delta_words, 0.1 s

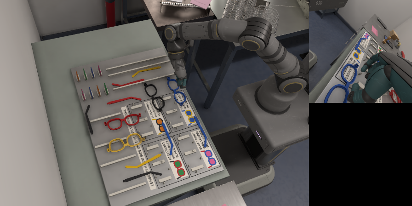R 189 1015 730, 1 100 -1, 25 -1 -97, 19, tips 14 17 91, 14 61 91, 5 36 62. Base. Camera 1088, 7 85 52, 100 -9 0

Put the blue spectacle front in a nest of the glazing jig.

R left 6 down 27 near 7 ccw 7 open 1i500501500m500500500 B500500500
